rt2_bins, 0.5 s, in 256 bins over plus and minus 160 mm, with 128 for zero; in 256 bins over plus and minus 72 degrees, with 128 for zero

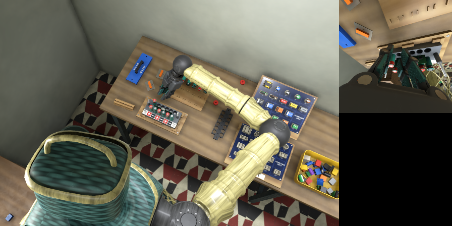R 635 52 897, -30 26 -92, -64 -77 0, 22. Base. Camera 64 -168 2269, 33 11 -94, 34 -94 1

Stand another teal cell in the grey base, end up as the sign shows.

0 162 109 129 107 104 146 204 128 128 128
